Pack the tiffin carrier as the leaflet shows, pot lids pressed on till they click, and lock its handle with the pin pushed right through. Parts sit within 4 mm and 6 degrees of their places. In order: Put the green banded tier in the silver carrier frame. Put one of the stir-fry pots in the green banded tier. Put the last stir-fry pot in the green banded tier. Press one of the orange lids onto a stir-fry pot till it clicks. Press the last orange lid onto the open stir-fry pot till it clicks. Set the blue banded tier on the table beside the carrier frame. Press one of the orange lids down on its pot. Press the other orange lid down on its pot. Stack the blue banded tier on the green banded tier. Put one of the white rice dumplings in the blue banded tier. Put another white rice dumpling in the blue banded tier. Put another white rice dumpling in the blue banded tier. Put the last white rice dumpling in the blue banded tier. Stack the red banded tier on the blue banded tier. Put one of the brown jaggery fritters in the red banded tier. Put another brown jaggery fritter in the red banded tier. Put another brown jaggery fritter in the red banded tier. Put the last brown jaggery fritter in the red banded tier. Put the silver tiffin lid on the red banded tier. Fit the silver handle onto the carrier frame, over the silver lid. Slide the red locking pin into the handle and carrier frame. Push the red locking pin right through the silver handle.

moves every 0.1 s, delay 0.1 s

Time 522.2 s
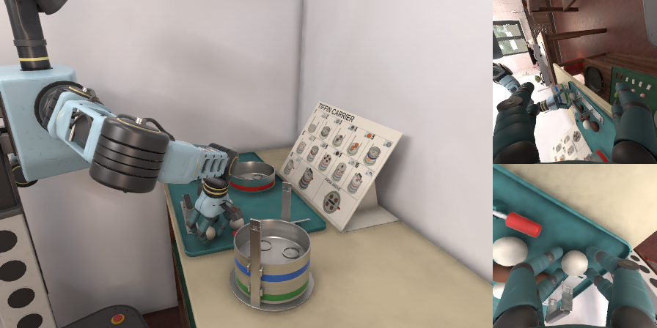C523 R475624438481597517433500426031t518477631i519523631m481524631r481477631e459542364 L408604487538542417499589545112t519566631i519434631m481434631r481566631e321606502

Rt500501500i500497499m500497499r500503499
Rt500500499i500497498m500498498r500502498
hold
hold
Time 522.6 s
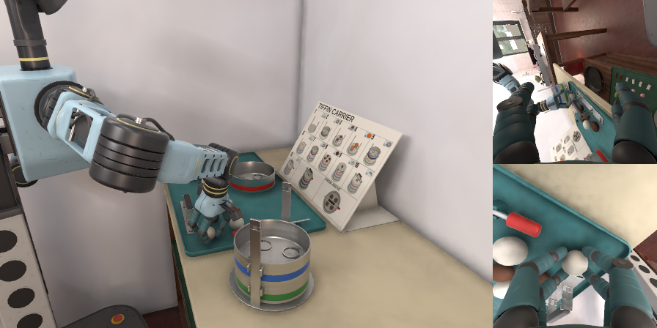C523 R475624438481597517433500426020t518481631i519518632m481519631r481482631e459542363 L408604487538542417499589545112t519566631i519434631m481434631r481566631e321606502

Ri500498499
hold
hold
R501492496
R503484490501502500500
